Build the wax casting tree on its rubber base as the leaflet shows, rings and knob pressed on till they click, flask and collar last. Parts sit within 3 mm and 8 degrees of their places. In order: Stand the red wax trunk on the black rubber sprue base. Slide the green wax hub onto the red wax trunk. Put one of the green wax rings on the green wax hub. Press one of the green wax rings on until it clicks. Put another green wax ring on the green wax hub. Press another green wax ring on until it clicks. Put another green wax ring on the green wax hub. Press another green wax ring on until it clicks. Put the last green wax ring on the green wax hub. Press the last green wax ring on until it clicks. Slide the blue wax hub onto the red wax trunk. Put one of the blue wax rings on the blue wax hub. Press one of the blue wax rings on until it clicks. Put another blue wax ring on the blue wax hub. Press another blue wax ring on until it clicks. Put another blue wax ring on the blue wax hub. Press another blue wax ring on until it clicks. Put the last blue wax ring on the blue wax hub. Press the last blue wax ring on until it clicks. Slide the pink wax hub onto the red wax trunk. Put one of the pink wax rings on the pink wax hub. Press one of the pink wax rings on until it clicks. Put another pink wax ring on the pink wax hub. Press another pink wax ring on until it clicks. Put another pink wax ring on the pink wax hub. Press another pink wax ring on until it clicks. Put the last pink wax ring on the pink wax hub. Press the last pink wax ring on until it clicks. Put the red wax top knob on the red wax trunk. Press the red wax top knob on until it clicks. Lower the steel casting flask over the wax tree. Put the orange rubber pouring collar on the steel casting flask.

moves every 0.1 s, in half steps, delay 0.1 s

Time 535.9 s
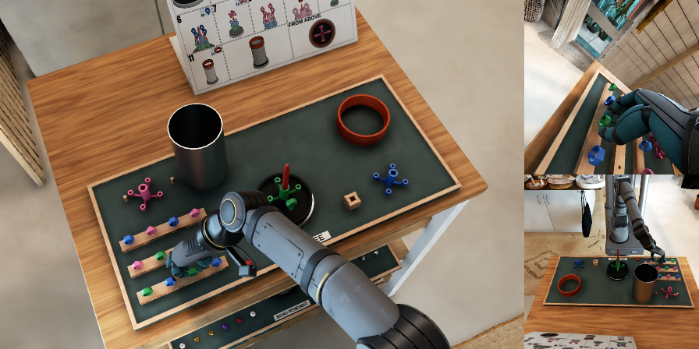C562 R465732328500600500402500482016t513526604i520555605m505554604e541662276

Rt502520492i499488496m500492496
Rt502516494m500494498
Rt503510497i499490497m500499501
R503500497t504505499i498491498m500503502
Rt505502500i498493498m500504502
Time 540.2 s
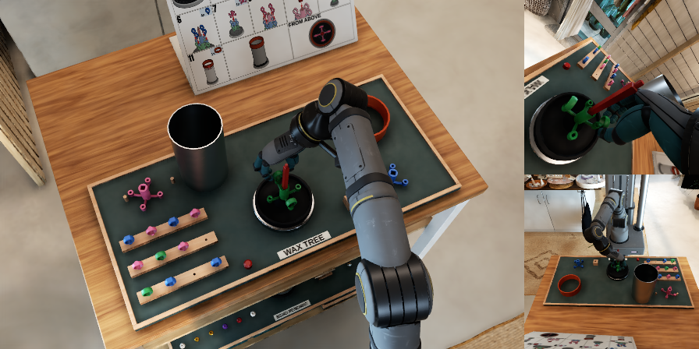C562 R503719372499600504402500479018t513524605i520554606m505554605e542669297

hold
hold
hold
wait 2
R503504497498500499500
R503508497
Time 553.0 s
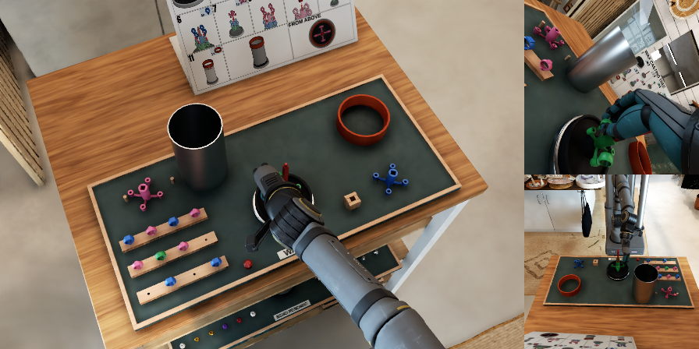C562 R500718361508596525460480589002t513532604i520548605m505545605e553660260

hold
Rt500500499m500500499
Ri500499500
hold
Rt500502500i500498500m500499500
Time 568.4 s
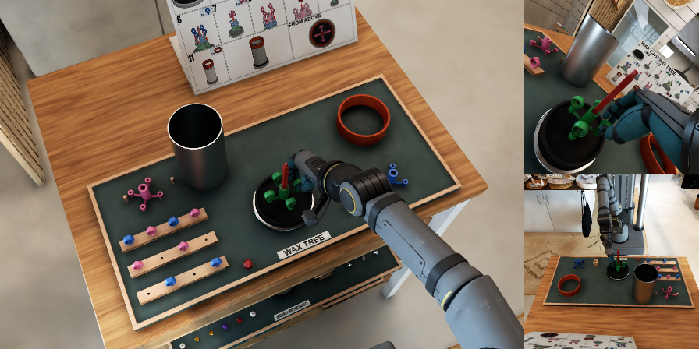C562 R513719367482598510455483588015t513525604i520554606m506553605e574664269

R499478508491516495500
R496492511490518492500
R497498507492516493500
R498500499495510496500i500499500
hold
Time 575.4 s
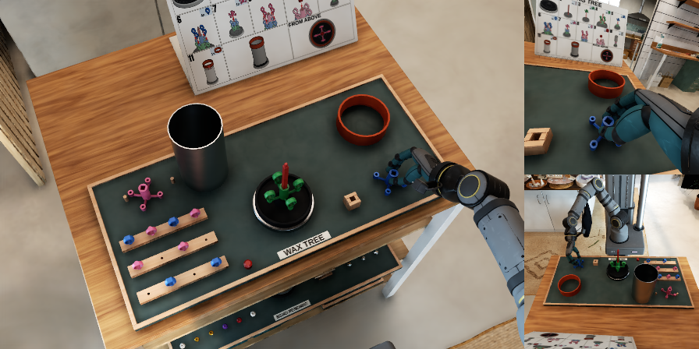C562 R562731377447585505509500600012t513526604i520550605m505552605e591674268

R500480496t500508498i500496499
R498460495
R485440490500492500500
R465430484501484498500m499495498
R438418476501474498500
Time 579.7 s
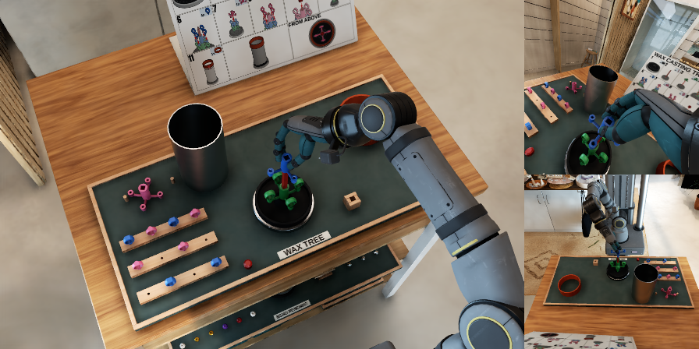C562 R507694364468591473438501579011t512527604i521549605m505552605e575669285

R505540493
R505562493
R503572493
R503568493
R503556493
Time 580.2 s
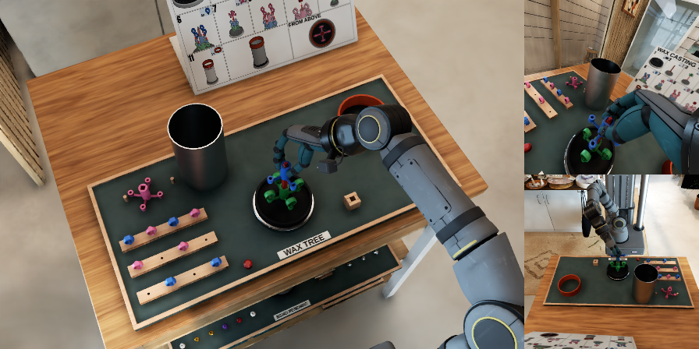C562 R507702364468591473438501579011t512527604i521549605m506552605e577669285

R504540495
R504526495
R504514495
Rt502511497
hold
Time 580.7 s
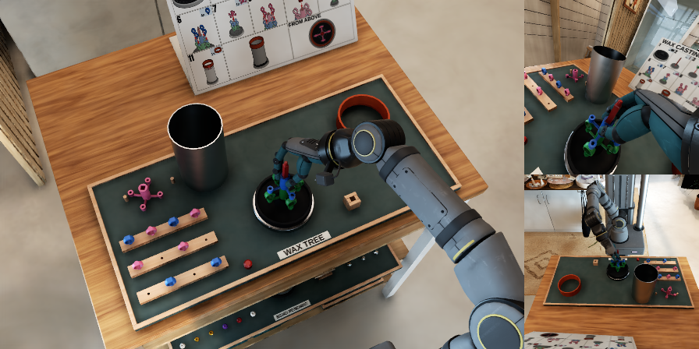C562 R507711364468591473438501579011t513527604i521549605m506552605e579671285

hold
Rt500509497i499496499m499495498
Rt500503499i499498500m500498499
R503500493t500499500i500501500m500501500
Rt500499500
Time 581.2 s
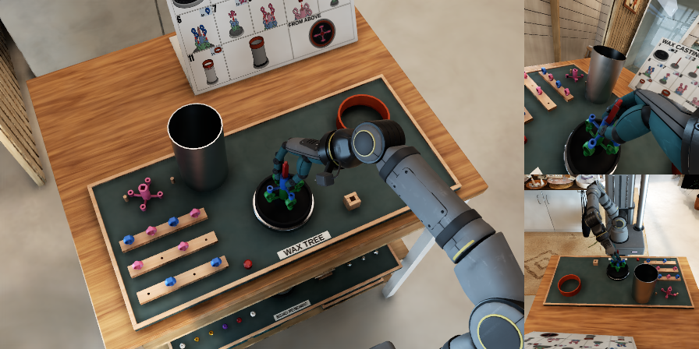C562 R507711364468591473438501579011t514527604i521550605m505552605e579671285

Rt500498500i500502500m500502500
Rt500498500i500502500m500503500
Rt500496500i500504500m500504500
Rt500498500i500505500
hold
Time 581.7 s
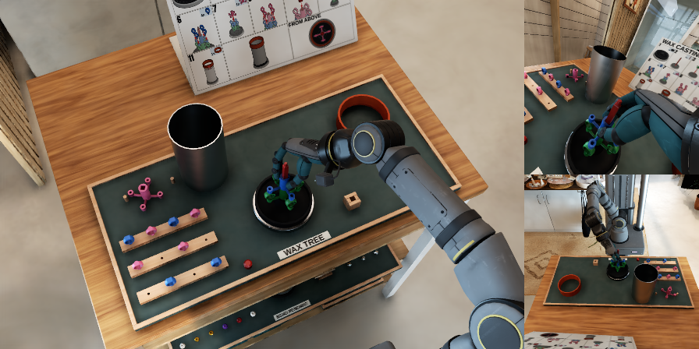C562 R507711364468591473438501579018t514523605i521552605m506556605e579671285

Rt499500500
hold
R504498495m500499500
R509482499i499500500
R514468503502498501500
R506464496503494499500
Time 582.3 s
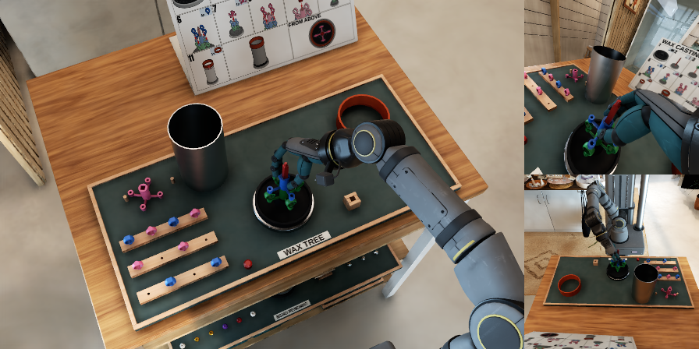C562 R507710364468591473438501579022t513522605i520556605m506557605e579670285

R491472484507488498500t500498500i500502500m500503500
R462484464512478496500t500497500i500503500
R443492448517470494500
R426498435522462493500t500499500i500501500
R420502430523460492500e480502529
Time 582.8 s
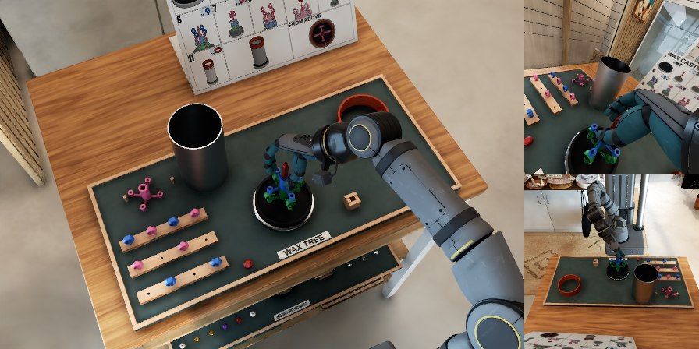C562 R503705361473593475430498571027t513520605i520559605m506559606e578670285

R419504428524458492500
R419506428523458492500
R421508427524458494500
R421510427522458493500
R421512427524458494500
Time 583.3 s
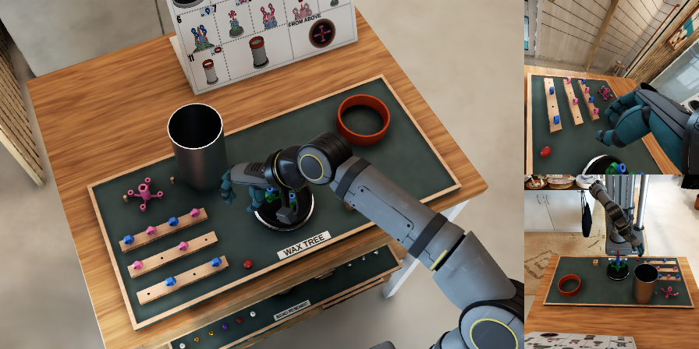C562 R485706348485598485412493546027t512520605i520559605m506559606e575669287

R422514425523458492500
R424518426524458492500
R426524426524458492500
R429534430524458494500
R433544435522458493500
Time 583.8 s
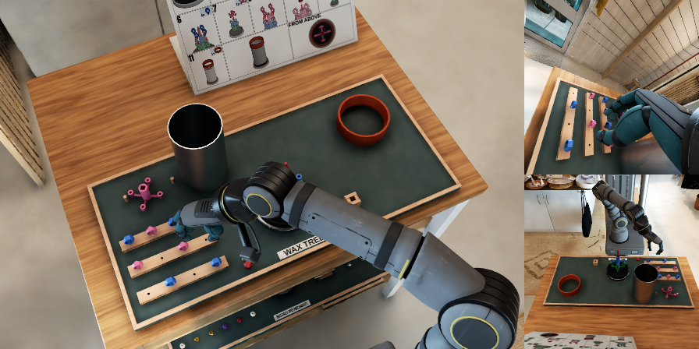C562 R468709334494600500401494516027t512520605i520559605m506559606e567667289

R444558444522460493500
R453568454522462493500
R471566470519470496500
R484556481511478498500
R497534490
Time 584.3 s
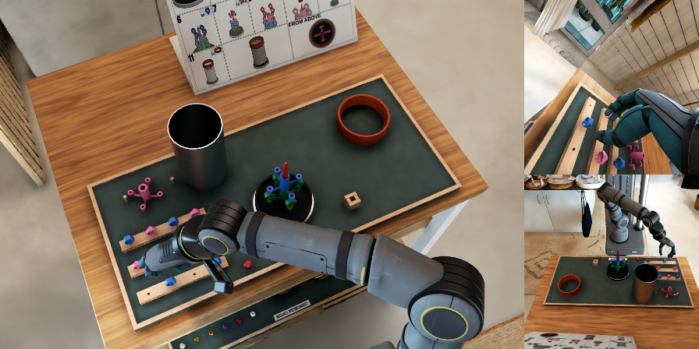C562 R455721324497599514401499486027t512520605i520559605m506559606e558667293

R503516493503496499500
R506504496
R506498496502500501500
hold
hold
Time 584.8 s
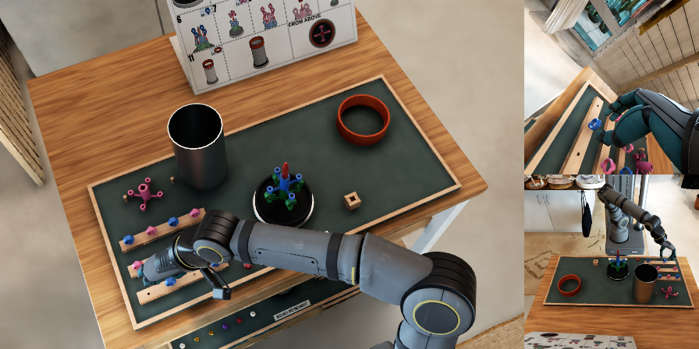C562 R454726323498599517402501482027t512520605i520559605m506559606e556668295

hold
hold
hold
R507498498
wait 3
R506512496
R506526496499502502500
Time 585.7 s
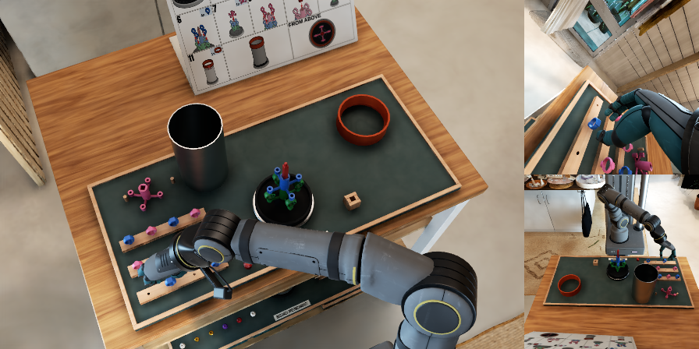C562 R454726323497598517402501481027t512520605i520559605m506559606e556668295

R506534496
R506532496t500504500i500497500m500497500
R505520498t500504499i500498499m500498499
R505512498t501513497i499494499m499493498
Rt500501500i500498500m500498500
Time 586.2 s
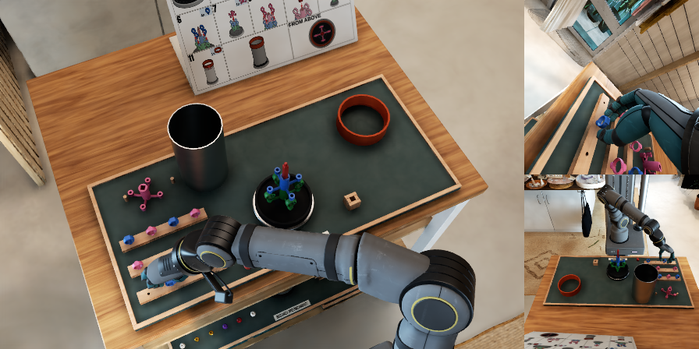C562 R454732323497599517402500482023t513522604i520557605m506558605e556668296

R506500496t501509498i500495499m500495499
Rt502518493i499490497m500492497
Rt503524490i498487496m499489495
Rt503518492i498489496m499494497
Rt504513496i498488497m500498500
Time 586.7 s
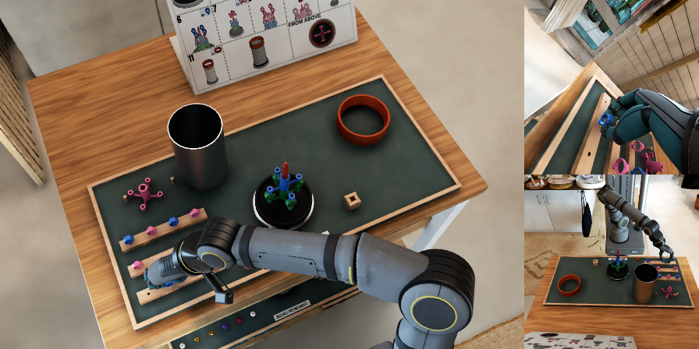C562 R455732323497599517402500482008t511531602i520556605m505547602e556668296

Rt505507499i499489497m500502502
Rt505503500i499490498m500503502
Rt504500500i499492498m500504502
Rt503500500i499494499m501505502
Rt502499500i499496499
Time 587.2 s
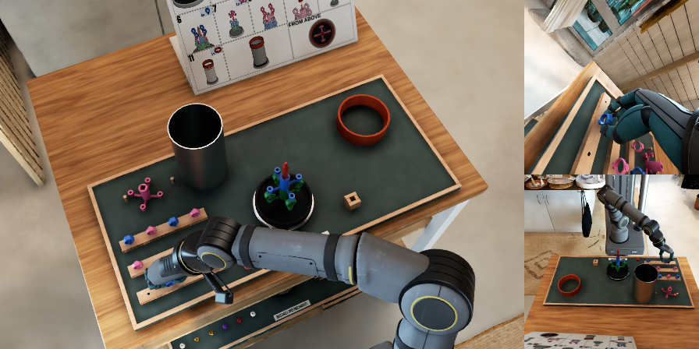C562 R455732323497599517402500482010t512529603i520556605m505548603e556668296

Rt502500500m500503501
Rt501500500i499498499m500503500
Rt501500500
Rt500502500
R505496498t501506499i500497500m500498500
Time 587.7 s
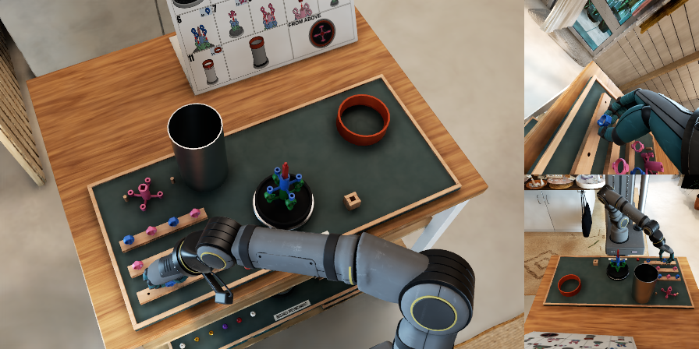C562 R455732323497599517402500482016t513525604i519555605m505553604e556668296

R505482498t501511497i500495499m500496499
R511466500t501512496i500493498m500495499
R530456512t501508497i499493498m500497499
R553454525t501503500i499494499m500500501
R580456544t502500500i499495499m500502501
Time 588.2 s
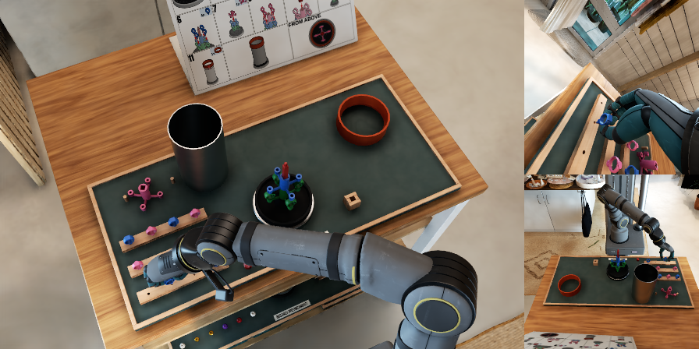C562 R456728324497599517402500482010t512529603i520556605m505549603e557668295

R599458555499498502500t502499500i499496499m500503501
R611460562t502500500
R615460564t501501500i500498500m500502501
R615460564e552536520
R614460565t500502500
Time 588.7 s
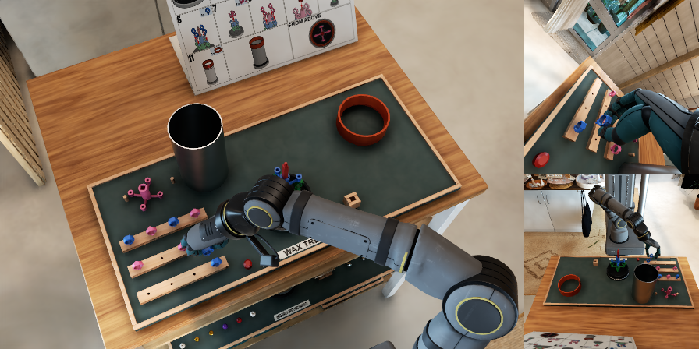C562 R474719336496598517402499482015t513525604i520554605m505552604e572672295

R614462565499500497500t500501500
R614462565
R611466562499498497500i500499499m500501500
R605470560
R588480549
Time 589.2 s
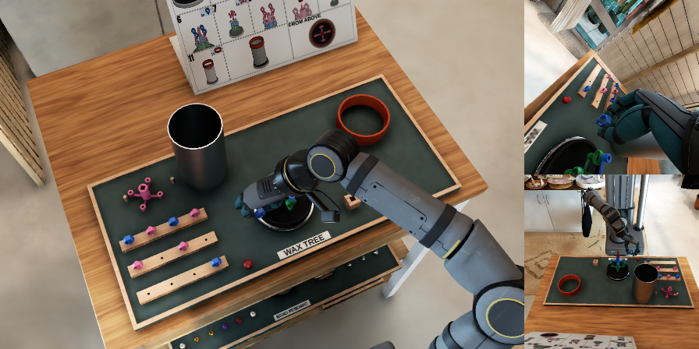C562 R498710350496599517402499481016t513525604i520554606m505553605e583678295

R565490536
R538498519
hold
R507502498
hold
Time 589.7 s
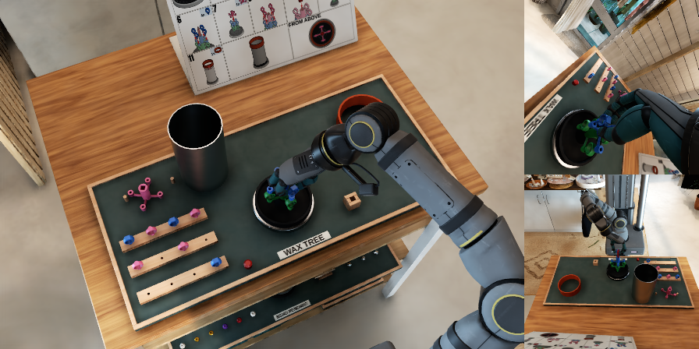C562 R510708358497599516402500481016t513525604i520555605m505554605e586680296

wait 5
R500502494
hold
R500502494
hold
hold
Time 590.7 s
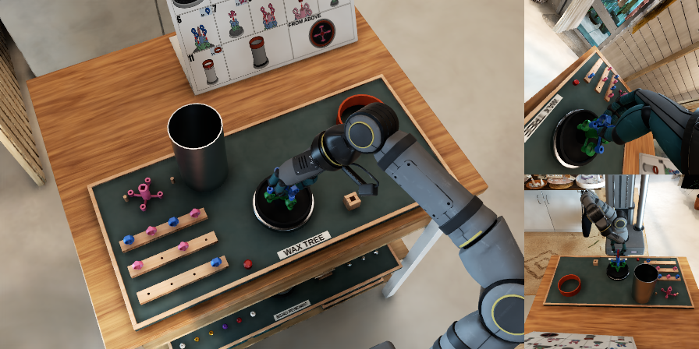C562 R510708358497599516402500481016t513525604i520555605m505554605e586680295

R501504496503508499500
R501504498504516495500
R501506498507522494500
R501506498507522492500
R499510497504518495500
R500512496503512497500
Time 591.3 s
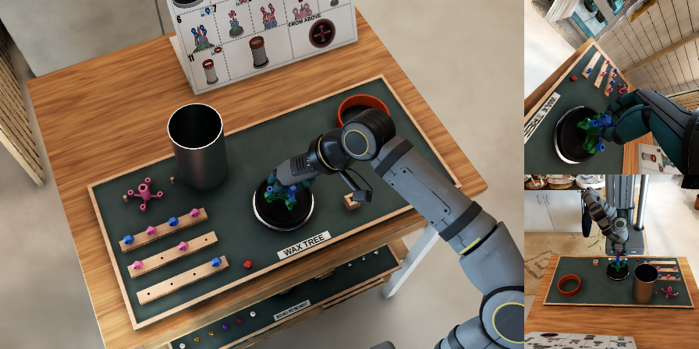C562 R510708358502598519400504491016t513525604i520555605m505554605e585677292

hold
hold
hold
hold
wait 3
R503504497496506500500
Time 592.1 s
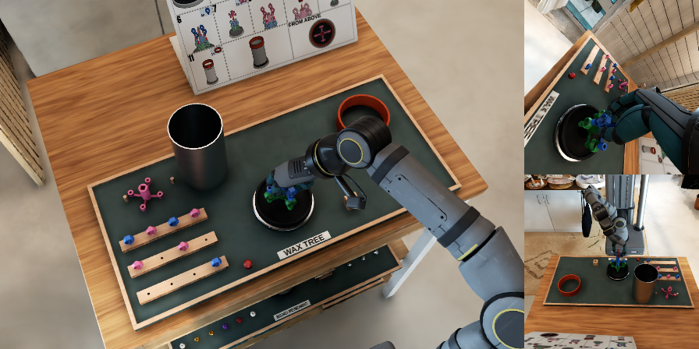C562 R510710358505598520400505496016t513525604i520555605m505554605e584676290

R503506499491510501500t499500500
R503506499492510499500t500501500i499500500
Rt500499500i500501500
R504502495498502499500t501499500i500502500m500502500
Rt501498500m500503500
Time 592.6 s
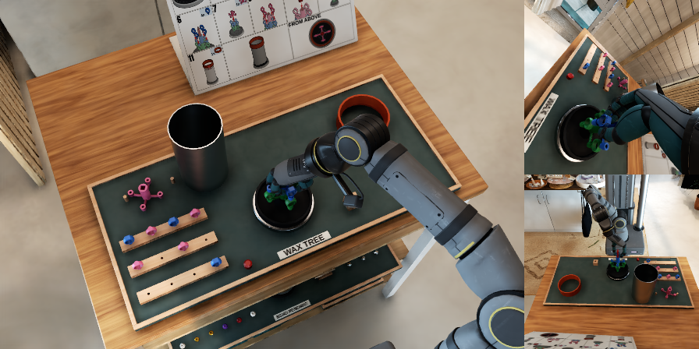C562 R510710359506599516400506501017t513525605i520555605m505554605e583675290

Rm500502500
Ri500499500
Ri500499500
R502496494
R502480494
R500464494501500503500t500499500
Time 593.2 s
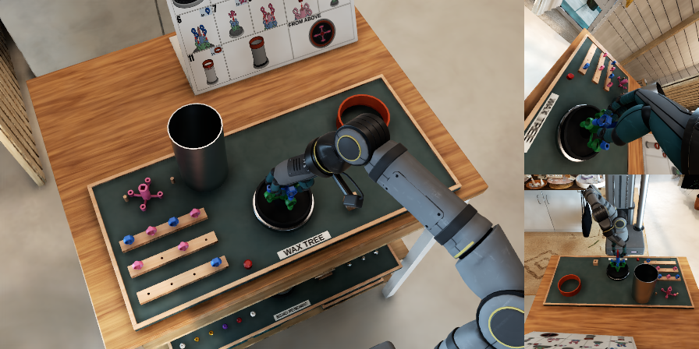C562 R510710359506599516400506501020t513523605i520556605m505556605e583675290

R493464491503496510500i500501500m500501500
R483474487505492515500t499499500
R480492486506490517500
R482502485507490516500
R492512488
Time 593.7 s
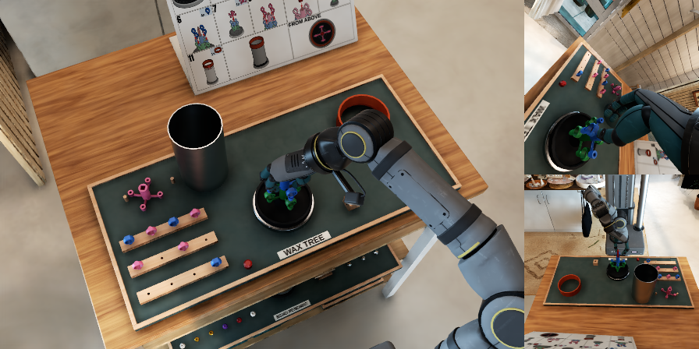C562 R506705357498598518400499497022t513522605i520556605m505557605e584676291

R499516491502496507500
R504520495
R503524497
hold
hold
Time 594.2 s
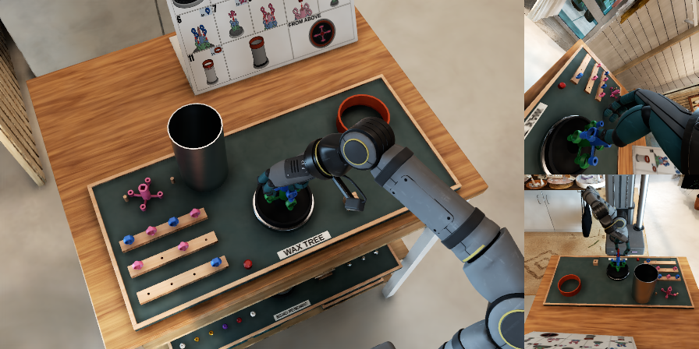C562 R506706356494598520400495494021t511523604i520556605m505557605e586677291

R502510501t503498501
R500500500
R500488500
R499478497t502498501
R502478494
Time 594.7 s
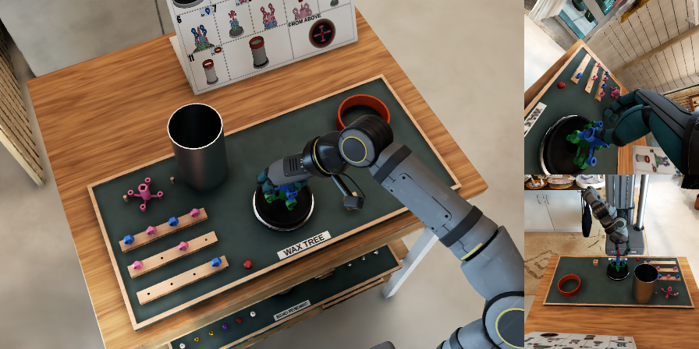C562 R505705357494598519400495494023t513521605i520556605m505557605e585677291

Rt500501500
hold
Rt499501499
hold
Rt499500500
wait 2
R497494492
R491490486498498499500t500498500i500503500m500502500
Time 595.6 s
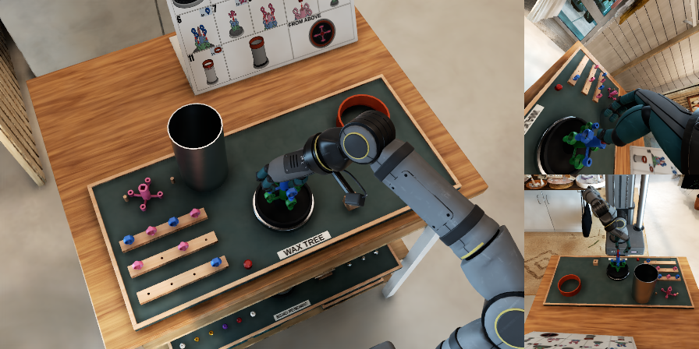C562 R505703357494598519400495494022t513522605i520556605m505557605e585677291

R470504471494496498500e476500529
R453526456491494496500m500502500
R432548442489492496500
R423560434486490497500
R418568430484490496500
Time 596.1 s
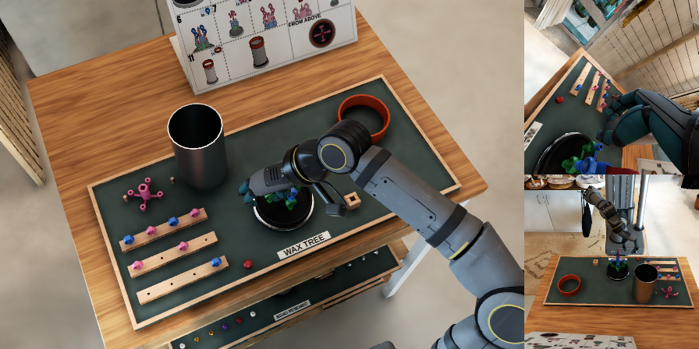C562 R496706350496599514400497491027t513520605i520559605m505559605e582676292

R418572430484490496500
R420570430484490496500
R426568435486490497500
R443558448489492496500
R461546463493494497500
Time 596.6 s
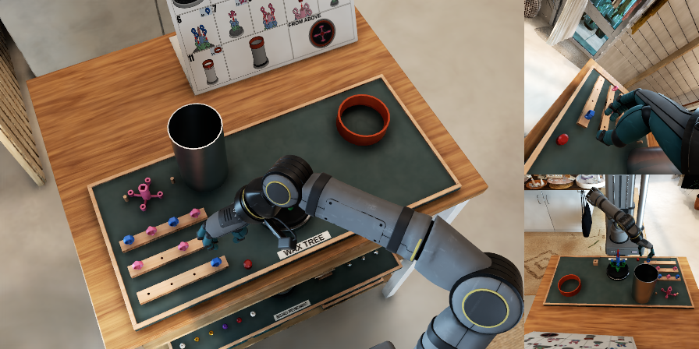C562 R478721336499600503401499484027t513520605i520559605m505559605e574674297

R480526479
hold
hold
R506500496
hold
hold
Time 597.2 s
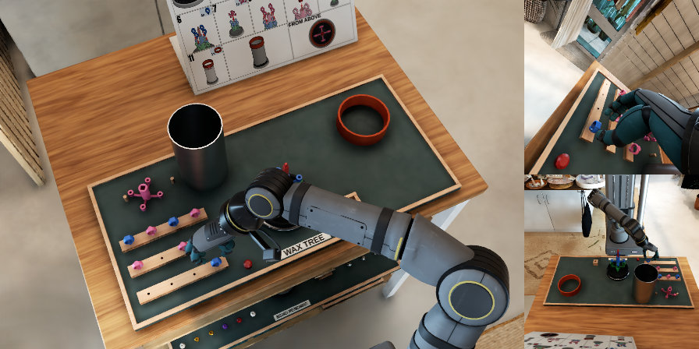C562 R474726332500600500402500482027t513520605i520559605m505559605e570674300

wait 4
R505498498
hold
hold
hold
R503516497499500502500
R505530498
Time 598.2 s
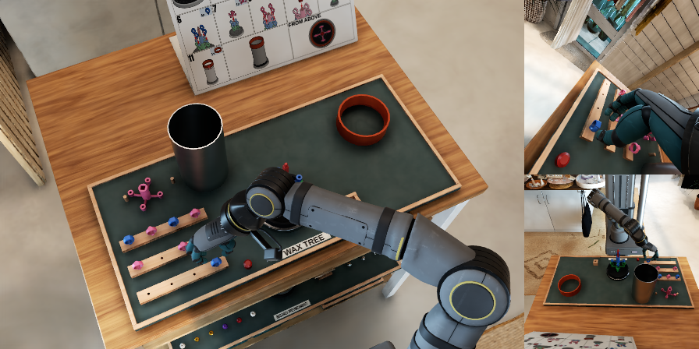C562 R475726333500600500402500482027t513520605i520559605m505559605e571674300

R505538498
R506534496t500504500i500498500m500497500
R504522495t500505500i500496500m500495500
R504512495i500496500
R503504497t500501500i499500500m500499500
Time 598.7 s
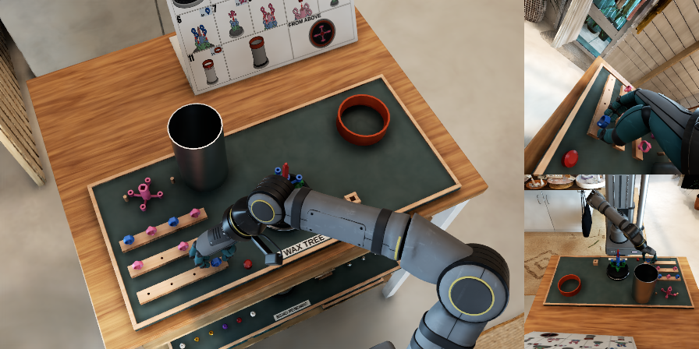C562 R475732333500600500402500482020t513523605i520557605m505556605e571676301

Rt501508498i499497499m500497499
Rt500501500i500498500m500499500
Rt500503499i500499500m500498500
Rt500508498i500496499m500497499
Rt501512496i499495498m500495498
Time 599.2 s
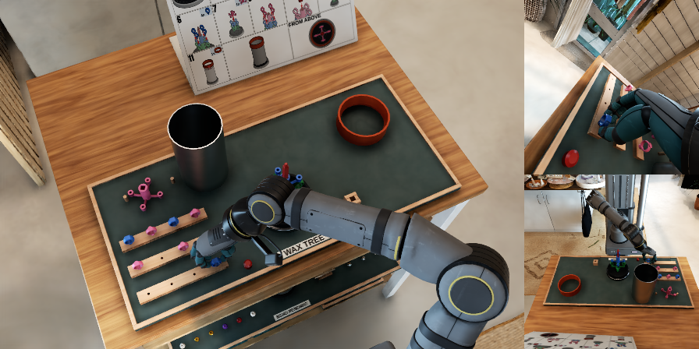C562 R475732333500600500402500482016t513526604i520556605m505553605e571676301

Rt501508498i499495499m500497499
Rt502505499
Rt502500500i500497500m500502501
Rt502499500
Rm500502501
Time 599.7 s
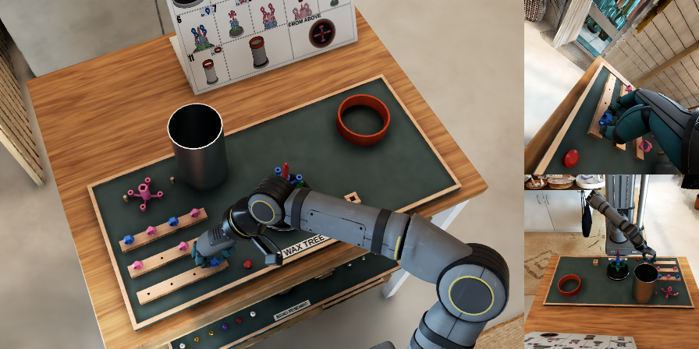C562 R475732333500600500402500482013t513528604i520556605m505550604e571676301

hold
hold
R503484497t500501500m500501500
R506468500i499499499
R514456520
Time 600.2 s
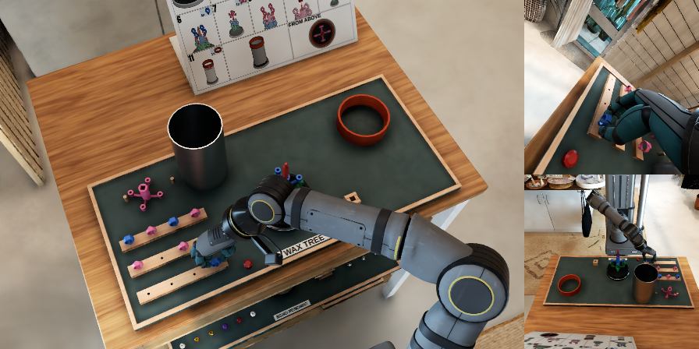C562 R475731333500600500402499482015t513526604i520555605m505552605e571676301

R526454544i500499500
R538454575t500504499i500498500m500499500
R548454593500498500500i500497500
R552454604
R555454607500496500500
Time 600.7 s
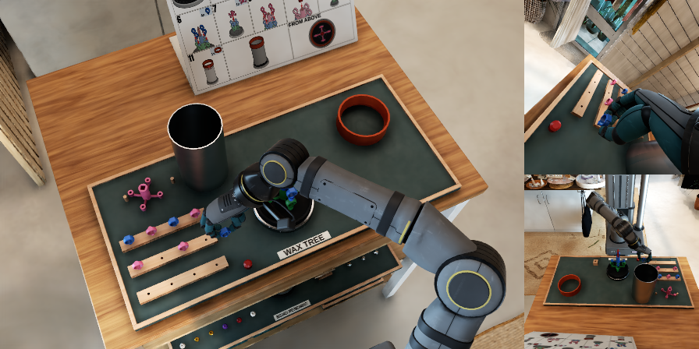C562 R481721346499600500402499481014t513527604i520556605m505552605e571677303

R560452605t501502500
R568452597t501501500i500498499
R580452580500498500500m500501500
R588456560t501501500i500499500
R583470536
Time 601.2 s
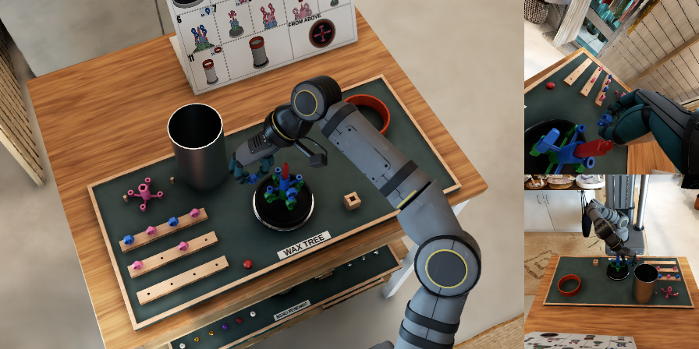C562 R494711367499600499402499479015t513526604i520555605m505552605e567683312

R564486516
R540498502t500501500
hold
hold
hold
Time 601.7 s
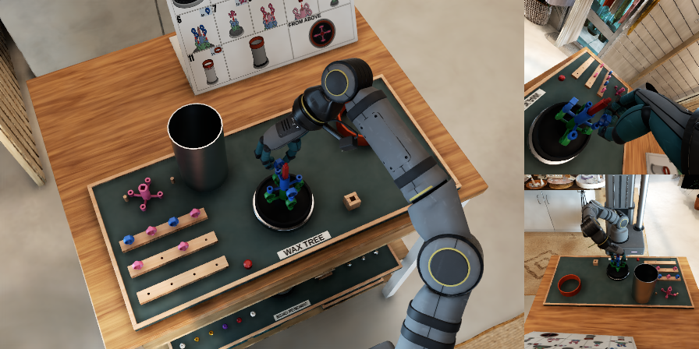C562 R504708372499600499402499479015t513526605i520556606m505552605e568685312

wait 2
R505502493500500500500t500501500
hold
Ri500499500
R502502494
hold
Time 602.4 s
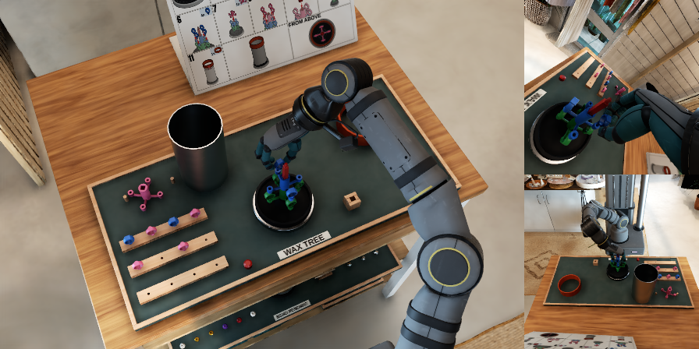C562 R504708371500600499402500479016t513526605i520556606m505552605e568685312

hold
R501504496501504503500
R501506498500508504500
R501510498500510506500
R503512499500508506500
R503512497
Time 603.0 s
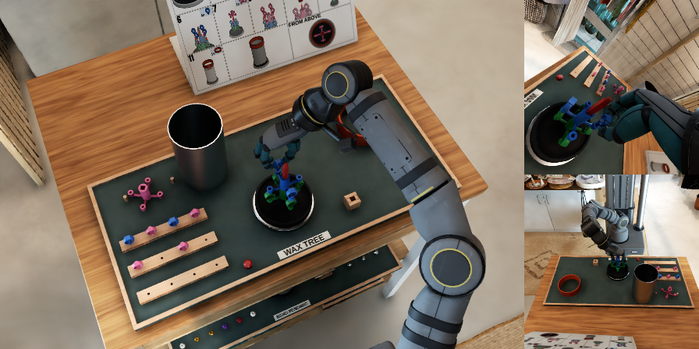C562 R504708372498600499402498482016t513526605i521556606m505552605e569685312

R502510494501500503500
hold
hold
R502502494
hold
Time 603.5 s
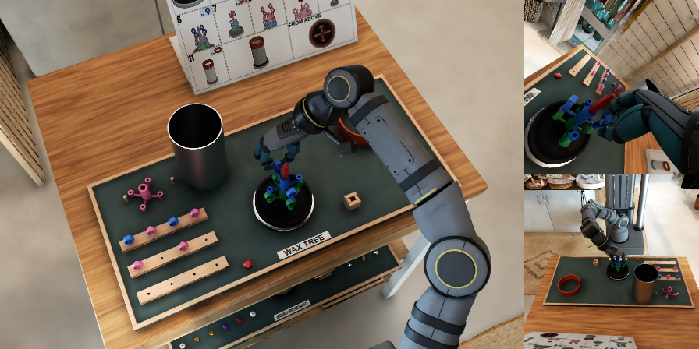C562 R504710372497600499401496483016t513526605i521556606m505552605e571685312

hold
hold
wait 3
R502502494
hold
hold
